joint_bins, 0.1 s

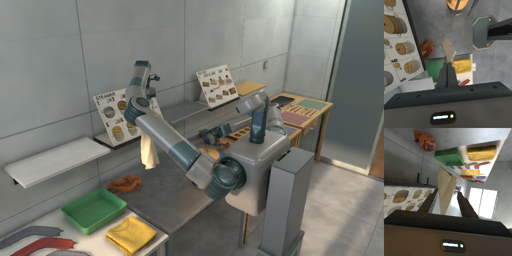R joints 91 67 -106 132 19 -7 62, 558 -119 332, 49 84 -25, -87 50 0, 60. L joints 122 14 -95 62 -64 106 -39, 664 80 542, 1 1 -100, -100 0 -1, 2. Torso joints 762. Base. Camera -455 1052 1126, 58 -71 -40, -77 -64 1

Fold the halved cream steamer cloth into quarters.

128 128 128 128 128 128 128 120 128 128 128 128 128 128 128 0 128 128 128 128
